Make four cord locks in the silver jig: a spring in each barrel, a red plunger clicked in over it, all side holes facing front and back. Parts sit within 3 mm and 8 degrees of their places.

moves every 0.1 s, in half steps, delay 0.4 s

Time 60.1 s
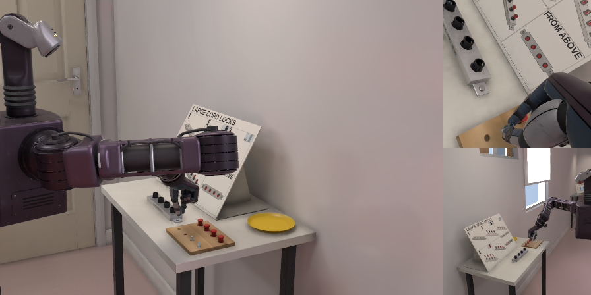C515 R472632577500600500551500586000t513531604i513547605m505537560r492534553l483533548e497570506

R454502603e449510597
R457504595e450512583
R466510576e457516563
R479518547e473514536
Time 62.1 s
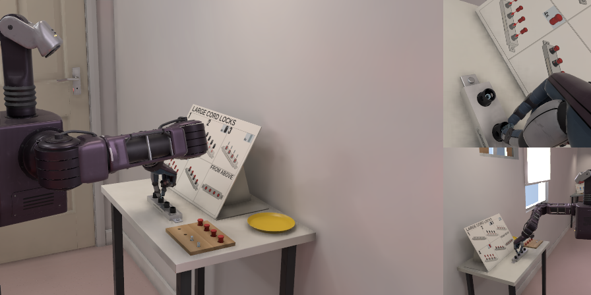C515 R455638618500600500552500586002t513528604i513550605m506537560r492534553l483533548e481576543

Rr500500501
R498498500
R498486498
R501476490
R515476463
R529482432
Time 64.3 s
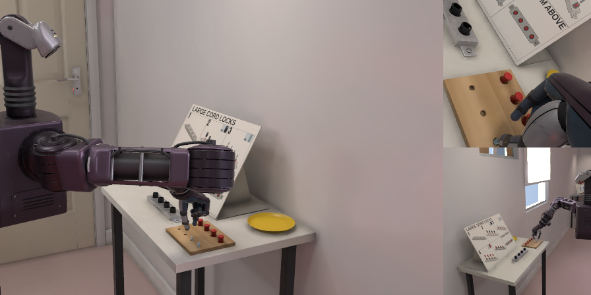C515 R483637554500600501551499586010t513523604i513555605m506537562r492534555l482533550e496574474

R498506502t500502499i500497499
R498512502500498500500t500503499m500500499r500500499l500500499
R498516502t500501500i500498500m499500500r499500500l500499500
R498516500t500501500i500499500m500500499r500500499l500500499
R498514500m500500499r500501498
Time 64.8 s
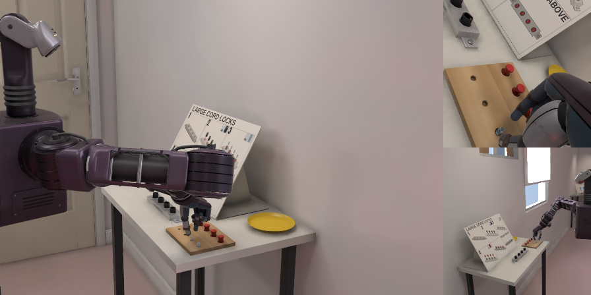C515 R483638554500600500552500586010t513523604i513555605m506537562r492534555l482533550e496575473

R498512500t500501500i500499500m500500498l500501499
Rt500501500l500500499
R498502502i500499500
Rm500500502r500499502l500500502
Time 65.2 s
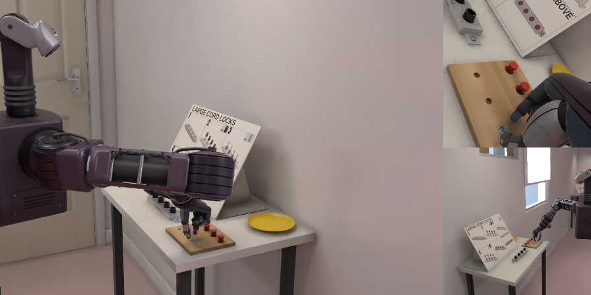C515 R483641554500600500551500586007t513525604i513553605m505537561r492534555l482533549e496577474

Rt500501500i500498500m500500501r500500501l500500501
Ri500499500m500500502r500500502l500500501
Rt499502501i500497501l501500501
Rt499503501i500497501
Rt500503500i501495500m500500501
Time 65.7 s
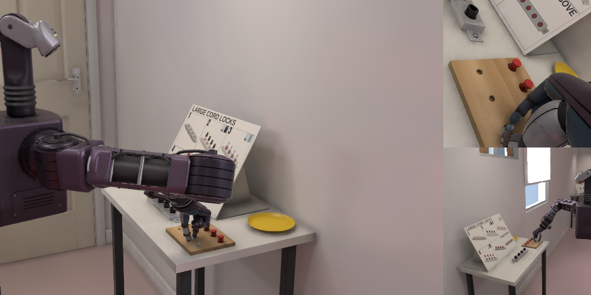C515 R483643554500600500551500586004t513527604i513551605m505537561r492534554l482533549e496577474

Rt500505500i501493499
Rt500505500
Rt500502499i500497499
Rt501503498i501496498m500500498r500500499l500500499
Rr500500498l500500498
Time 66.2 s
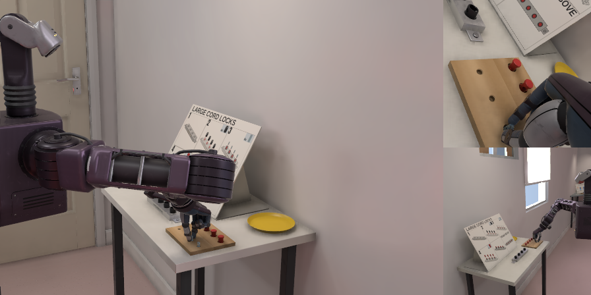C515 R483643554500600500551500586000t512530604i514547606m505537562r492534555l483533550e496577474

R498496500t501503499m500500498
R498488500i500497499m500500498r500500498
R498474506
R493458514
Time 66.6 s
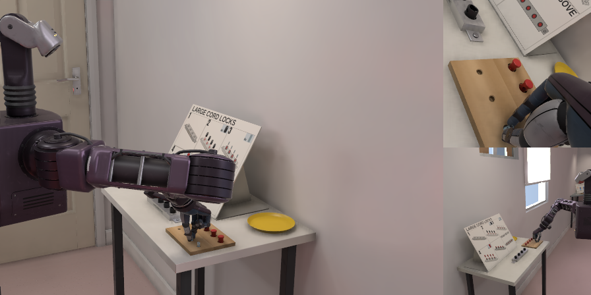C515 R483643554500600500551500586000t512530604i514546605m505537561r492534555l482533550e496577474

R483454535
R471460566e512472579
R461472593e514476611
R456486605e505486629
